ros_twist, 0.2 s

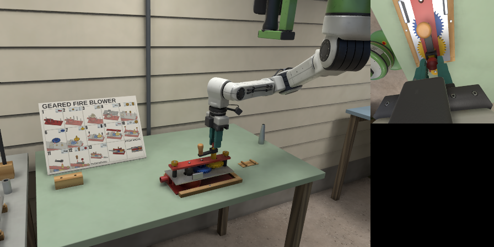R 645 219 155, 0 0 -100, 100 0 0, 23. Base. Camera -240 815 609, 84 -43 -33, -45 -89 4

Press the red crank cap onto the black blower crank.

twist: {linear: {x: 0.004, y: 0.004, z: 0.019}, angular: {x: 0.00, y: 0.00, z: 0.00}}
gripper: {position: 0.012}
cmd_vel: {linear: {x: 0.000, y: 0.000}, angular: {z: 0.00}}
